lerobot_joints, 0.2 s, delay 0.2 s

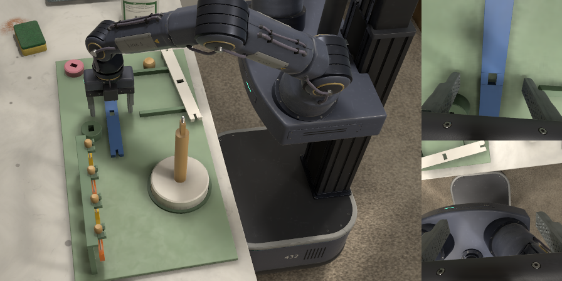R joints -46 -3 -1 105 -14 93 46, 263 -105 331, 0 0 -100, 0 -100 0, 110. L joints -3 51 15 85 -38 57 -53, 533 106 37, 0 0 -100, -100 0 0, 79. Torso joints 456. Camera 556 1132 1216, -16 -60 -78, -98 18 7
{"right_j1.pos": -46.2, "right_j2.pos": -3.3, "right_j3.pos": -0.9, "right_j4.pos": 104.8, "right_j5.pos": -14.1, "right_j6.pos": 93.0, "right_j7.pos": 46.3, "right_grip.pos": 100, "left_j1.pos": -2.7, "left_j2.pos": 50.8, "left_j3.pos": 14.8, "left_j4.pos": 84.5, "left_j5.pos": -38.1, "left_j6.pos": 56.7, "left_j7.pos": -52.9, "left_grip.pos": 72, "t1.pos": 455.5}

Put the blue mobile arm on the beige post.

{"right_j1.pos": -46.2, "right_j2.pos": -3.3, "right_j3.pos": -0.9, "right_j4.pos": 104.8, "right_j5.pos": -14.0, "right_j6.pos": 93.0, "right_j7.pos": 46.4, "right_grip.pos": 100, "left_j1.pos": -2.5, "left_j2.pos": 51.9, "left_j3.pos": 14.2, "left_j4.pos": 85.0, "left_j5.pos": -38.7, "left_j6.pos": 55.1, "left_j7.pos": -52.4, "left_grip.pos": 72, "t1.pos": 455.6}
